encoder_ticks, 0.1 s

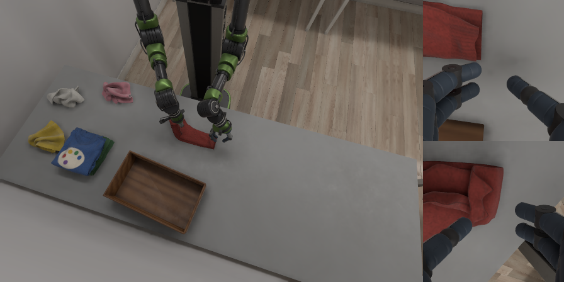R joints -28 9 86 9 -80 164, 438 -15 873, -34 -23 -91, -63 -67 40, 44, tips 0 -31 145, 12 30 147, -12 30 146. L joints -7 1 94 -41 -90 -84, 514 241 882, 18 -1 -98, 4 100 0, 26, tips 0 22 146, 12 -21 147, -12 -21 147. Torso joints 738. Base. Camera 870 273 1835, -33 -7 -94, -23 97 1
1725,2147,3027,2151,1138,3913,44,0,-31,145,12,30,147,-12,30,146,1967,2065,3122,1585,1029,1097,26,0,22,146,12,-21,147,-12,-21,147,738,0,0,2048

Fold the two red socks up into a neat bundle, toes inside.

1729,2069,3141,2150,1189,3925,44,0,-31,145,12,30,147,-12,30,146,1967,2066,3120,1585,1029,1097,26,0,23,146,12,-21,147,-12,-21,147,738,0,0,2048
